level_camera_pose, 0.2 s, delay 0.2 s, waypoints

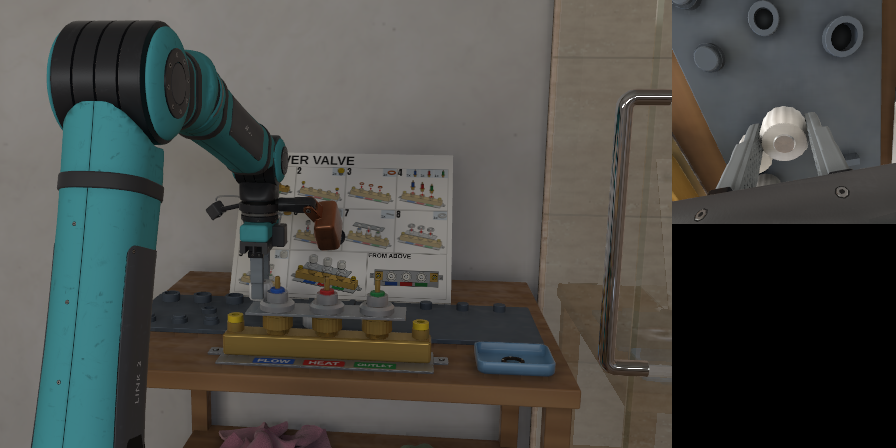R -128 365 1327, 0 100 0, 10 0 99, 40. Camera 421, 0 19 98, 100 -1 0
R468591582500600500510500599040

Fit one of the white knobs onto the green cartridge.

R485576564500600500510500600027
